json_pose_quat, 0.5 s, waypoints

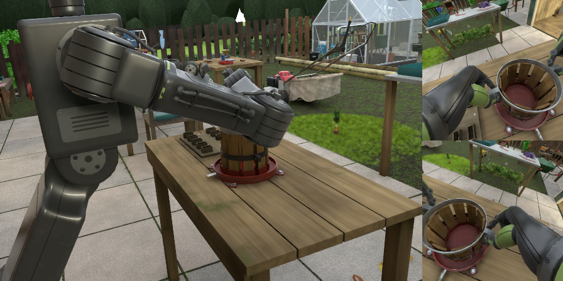R 519 152 932, -1 40 -92, 100 1 -1, 2, tips 19 33 125, 23 56 126, 7 45 62, -10 43 56, -22 42 51. L 516 339 932, -1 -42 -91, -100 0 2, 1, tips 16 -36 124, 16 -59 124, 6 -45 63, -10 -43 56, -22 -42 51. Base. Camera -17 -812 1286, 35 88 -32, 92 -39 -8
{"right": {"position": [0.519, 0.152, 0.932], "rotation": [0.147, -0.691, -0.694, -0.138], "gripper": 0.002, "thumb": [0.019, 0.033, 0.125], "index": [0.023, 0.056, 0.126], "middle": [0.007, 0.045, 0.062], "ring": [-0.010, 0.043, 0.056], "little": [-0.022, 0.042, 0.051]}, "left": {"position": [0.516, 0.339, 0.932], "rotation": [0.158, 0.692, -0.688, 0.148], "gripper": 0.001, "thumb": [0.016, -0.036, 0.124], "index": [0.016, -0.059, 0.124], "middle": [0.006, -0.045, 0.063], "ring": [-0.010, -0.043, 0.056], "little": [-0.022, -0.042, 0.051]}, "base": [0.000, 0.000, 0.000]}

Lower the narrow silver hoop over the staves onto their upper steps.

{"right": {"position": [0.520, 0.152, 0.918], "rotation": [0.148, -0.690, -0.695, -0.138], "gripper": 0.000, "thumb": [0.025, 0.056, 0.116], "index": [0.020, 0.036, 0.117], "middle": [0.007, 0.045, 0.063]}, "left": {"position": [0.515, 0.336, 0.918], "rotation": [0.164, 0.689, -0.690, 0.148], "gripper": 0.000, "thumb": [0.017, -0.054, 0.117], "index": [0.019, -0.043, 0.118], "little": [-0.021, -0.042, 0.051]}}
